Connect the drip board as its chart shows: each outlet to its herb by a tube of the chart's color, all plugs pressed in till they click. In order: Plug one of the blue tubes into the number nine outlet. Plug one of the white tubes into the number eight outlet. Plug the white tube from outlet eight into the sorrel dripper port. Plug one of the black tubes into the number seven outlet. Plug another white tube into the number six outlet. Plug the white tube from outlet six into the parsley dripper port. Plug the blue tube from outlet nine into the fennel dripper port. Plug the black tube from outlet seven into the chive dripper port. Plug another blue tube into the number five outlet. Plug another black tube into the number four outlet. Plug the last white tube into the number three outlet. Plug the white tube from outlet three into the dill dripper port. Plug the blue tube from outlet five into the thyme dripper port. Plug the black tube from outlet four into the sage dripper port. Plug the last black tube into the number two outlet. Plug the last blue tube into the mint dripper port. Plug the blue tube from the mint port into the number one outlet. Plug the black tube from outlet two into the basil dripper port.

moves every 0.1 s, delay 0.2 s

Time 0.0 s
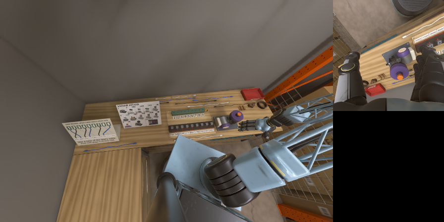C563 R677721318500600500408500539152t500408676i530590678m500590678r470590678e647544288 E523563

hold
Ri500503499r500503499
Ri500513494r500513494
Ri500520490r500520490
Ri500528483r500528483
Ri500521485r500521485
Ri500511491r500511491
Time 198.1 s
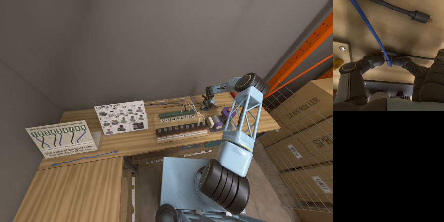C553 R615751445510599495592493538017t500478658i530625657m500518660r470621660e616601367 E503553

Rt500504500m500495500
Rt500502498m500495497r500503497
Rt500508494i500497503m500486491r500500499
Rt500513491i500493506m500478485r500497503
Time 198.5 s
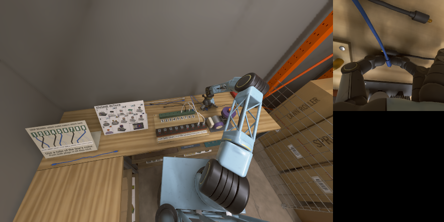C553 R615751446510599495592493538011t500480659i530625657m500514661r470621661e616601367 E503553

Rt500514491i500492506m500477484r500494504
R500499500t500515492i500492506m500476485r500494504
R500497500i500492506r500493505
R500492500i500492505r500492505
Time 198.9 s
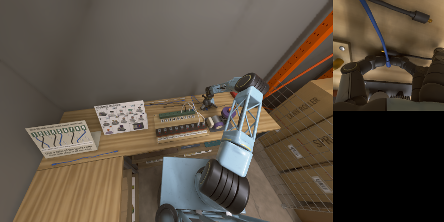C553 R615751445510599495592493538007t500482656i530617663m500512659r470614665e616601367 E503553

R500487500i500492505r500492505
R500481500i500492505m500476484r500493504
R500479499i500492505r500493504
R500485499i500492505r500494503
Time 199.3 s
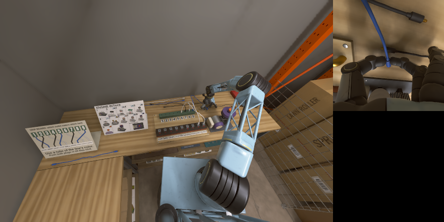C553 R616747446510599495592492538007t500483657i530608670m500513659r470605671e616598366 E503553

hold
Ri500496502r500497501
Rr500496501
hold
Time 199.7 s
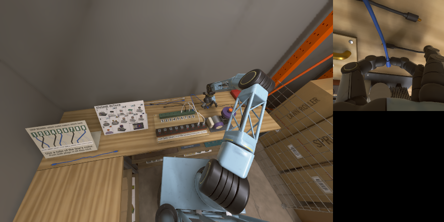C553 R615742445510599495592493538007t500483657i530599675m500513659r470599675e617594364 E503553

Ri500498500r500497501
R498493500
R494480498i500498501
R492463497501502499500e492467492
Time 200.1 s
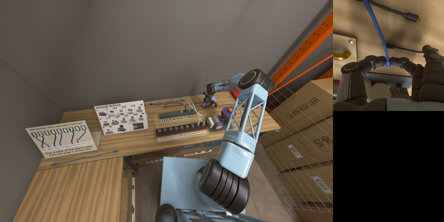C553 R615742445510599495592493538007t500483657i530596676m500513659r470595676e617594364 E503553

R490449495504504497500
R491440496506506495500e491447480
R494439495508507494500e498451475
R497441496509508494500e497453473
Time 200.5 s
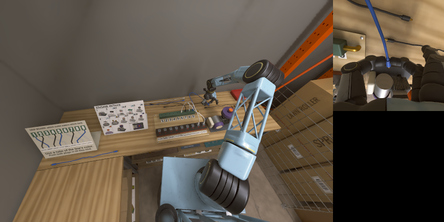C553 R612724444513599499593488534007t500483657i530595676m500513659r470594676e614580361 E503553

R497443496510509494500e493455473
R495444496511510494500e485454474
R491447491512510494500e484456472
R487450488512510494500e480457471
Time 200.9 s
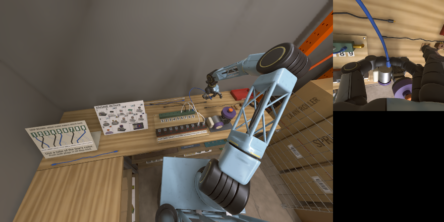C553 R611699443523597512595475518007t500483657i530595677m500513659r470594676e612559349 E503553

R484455483513510494500e469456472
R478460479514510494500e459456473
R473467474514509495500
R472477472513508496500
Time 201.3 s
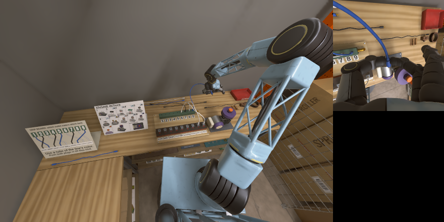C553 R605677437535590526594465498007t500483657i530595677m500513659r470594676e601539337 E503553

R474485473512508496500
R474492474511508497500
R474496474511507497500
R473498472512506497500
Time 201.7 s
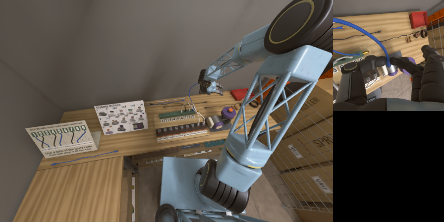C553 R593668426544581539590461479007t500483657i530595677m500513659r470594676e584524326 E503553

R471500471513507497500
R469502469514507498500
R467503467515507498500e484503508
R466507465517507497500
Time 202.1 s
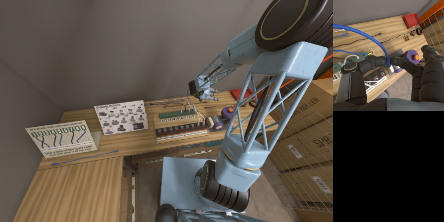C553 R581667413551571549585463463007t500483657i530595677m500513659r470594676e573520323 E503553

R464513464518507498500t500514493m500475483
R466519468516506498500
R474524474514505498500
R479527478512504499500
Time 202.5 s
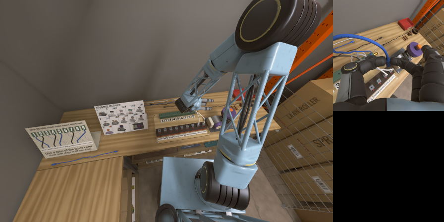C553 R566670398558555560581473447007t500483657i530595677m500513659r470594676e565523330 E503553

R481529481512503499500
R485531484511503499500e468549546
R489534488510503499500e458548539
R492534491509502499500e448547530
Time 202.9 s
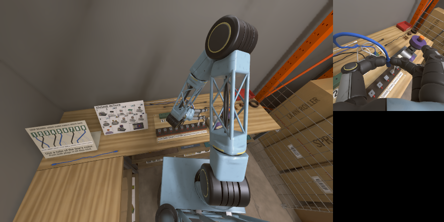C553 R557681389561543566578483439007t500483657i530595677m500512659r470594676e554539350 E503553

R493536493509502499500e442547523
R495538495509502500500e440548517
R497539497508502500500e438550511
R499542497507502499500e436553506
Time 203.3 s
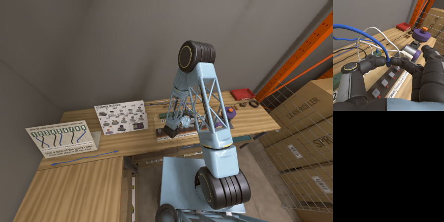C553 R554696386563533570576492435007t500483657i530595677m500512659r470594676e533559363 E503553

R501547498506501500500e436558500
R507546500505501500500e445556497
R519535503e475542503
R529522505
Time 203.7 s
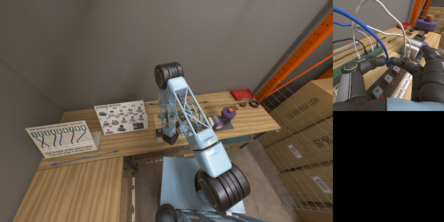C553 R554715385564525573575499434007t500483657i530595677m500512659r470594676e506583366 E503553

R530511504
R521503503
R510500501
hold
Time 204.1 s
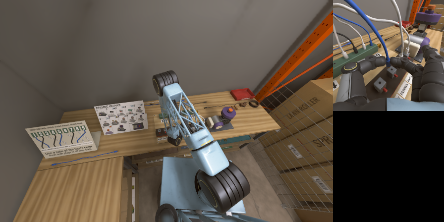C553 R565724387565524572574500433007t500483657i530595677m500512659r470594676e503597370 E503553

hold
hold
hold
hold
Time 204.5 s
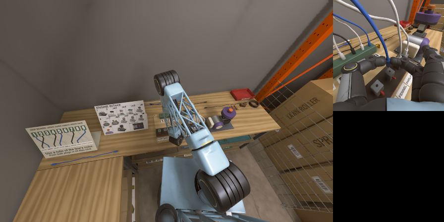C553 R566724387565524572574500433007t500483657i530595677m500512659r470594676e504597370 E503553

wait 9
R501501498501500503500
R502503497502501506500
R503504496502502507500
R502504496502502507500
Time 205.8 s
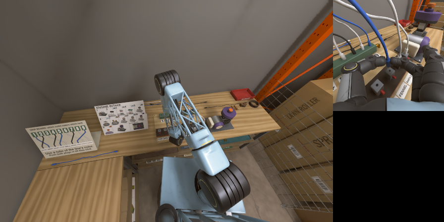C553 R566724386564526572574504432007t500483657i530595677m500512659r470594676e505597371 E503553

R501504498
R501504500
R501504500
R501504500
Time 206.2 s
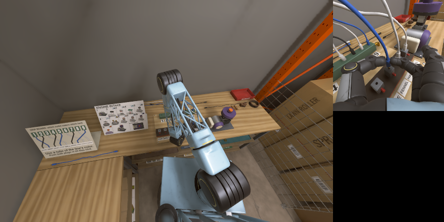C553 R567726385564529571572510431007t500483657i530595677m500512659r470594676e507596372 E503553

R501504500
R500503500t500513494m500475482
hold
hold
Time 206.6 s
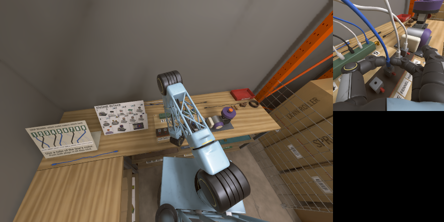C553 R567728385564529571572510431007t500482657i530595677m500512659r470594676e507599372 E503553

hold
hold
R501503500
R501505500
R500507500
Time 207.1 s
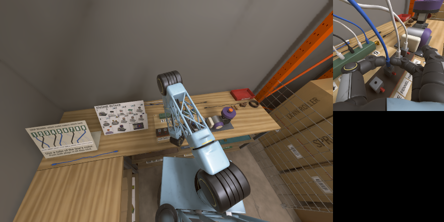C553 R567728385564529571572510431007t500482657i530595677m500512659r470594676e507599372 E503553

R500508500
R500508500
R500508500
R500506501
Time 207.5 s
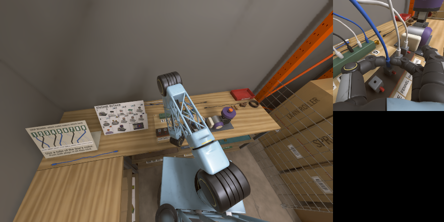C553 R567730385564528571572510431007t500482657i530595677m500512659r470594676e507601373 E503553

hold
R499502501
R499501501
hold
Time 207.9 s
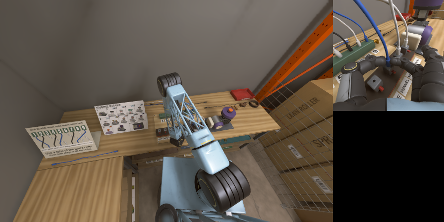C553 R567731385564529571572510431007t500482657i530595677m500512659r470594676e507602373 E503553

hold
R500500500t500507497m500486492
R500499500t500500499m500499500
Rt500499500m500500501
Rm500500499
Rt500499499m500500499
R499499499i500502499m500501499r500502499
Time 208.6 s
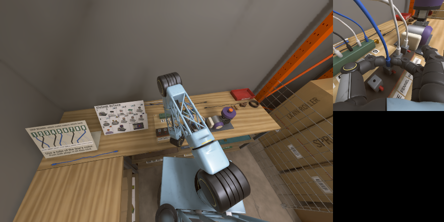C553 R567731385564529571572510431010t500481657i530595677m500514660r470594676e507602373 E503553

R490498492t500495500i500504498m500505500r500504498
R477496484t500493501i500516491m500508500r500517491
R460494483t500495501i500521487r500520489
R447492485t500499501i500521486m500504501r500516490
R439491487i500514489r500513490
